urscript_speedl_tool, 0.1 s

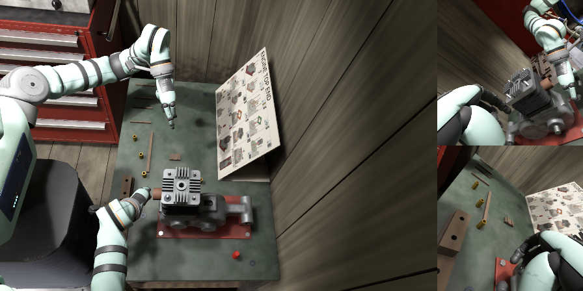R -116 923 331, 1 100 3, 46 -4 89, 17, tips 14 18 91, 14 60 91, 5 36 63. L -50 714 517, 8 98 -19, -39 21 90, 41, tips 12 -2 105, 12 -76 105, 5 -36 62. Base. Camera 1797, 11 85 52, 99 -13 0

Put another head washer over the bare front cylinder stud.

speedl(in_tool([0.000, -0.010, 0.184, 0.07, 0.04, -1.23]), a=5) # right
rq_move(200) # right
set_thumb([0.000, 0.000, 0.000]) # right
set_index([0.000, 0.000, 0.000]) # right
set_middle([0.000, 0.000, 0.000]) # right
speedl(in_tool([0.000, 0.000, 0.000, 0.00, 0.00, 0.00]), a=5) # left
rq_move(124) # left
set_thumb([0.000, 0.000, 0.000]) # left
set_index([0.000, 0.000, 0.000]) # left
set_middle([0.000, 0.000, 0.000]) # left
set_base([0.000, 0.000, 0.00])
